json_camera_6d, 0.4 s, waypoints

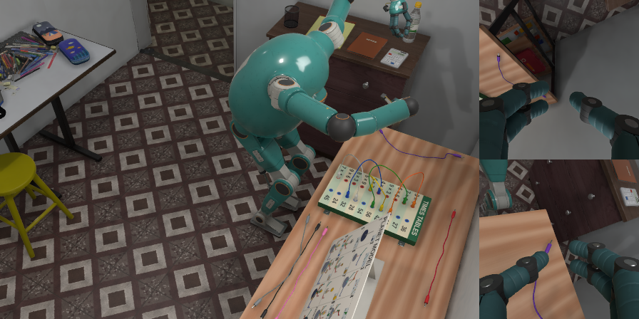R 600 -194 1920, -1 -3 100, 64 -77 -2, 22, tips 0 -20 145, 12 19 146, -12 19 146. L 723 -561 2094, 29 90 34, 85 -40 34, 22, tips 0 20 146, 12 -19 147, -12 -19 146. Base. Camera 2193, 0 -69 -72
{"right": {"position": [0.600, -0.194, 1.920], "rotation": [-0.767, -0.641, -0.026, 0.642, -0.767, -0.017], "gripper": 0.022, "thumb": [0.000, -0.020, 0.145], "index": [0.012, 0.019, 0.146], "middle": [-0.012, 0.019, 0.146]}, "left": {"position": [0.723, -0.561, 2.094], "rotation": [-0.437, -0.195, 0.878, 0.853, -0.401, 0.335], "gripper": 0.022, "thumb": [0.000, 0.020, 0.146], "index": [0.012, -0.019, 0.147], "middle": [-0.012, -0.019, 0.146]}, "base": [0.000, 0.000, 0.000]}

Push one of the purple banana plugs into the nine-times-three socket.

{"right": {"position": [0.631, -0.138, 2.040], "rotation": [-0.605, -0.758, -0.243, 0.790, -0.609, -0.066], "gripper": 0.021, "thumb": [0.000, -0.019, 0.146], "index": [0.012, 0.019, 0.146], "middle": [-0.012, 0.020, 0.147]}, "left": {"position": [0.723, -0.561, 2.093], "rotation": [-0.436, -0.194, 0.879, 0.853, -0.400, 0.335], "gripper": 0.022, "thumb": [0.000, 0.020, 0.145], "index": [0.012, -0.019, 0.147], "middle": [-0.012, -0.020, 0.146]}, "base": [0.000, 0.000, 0.000]}
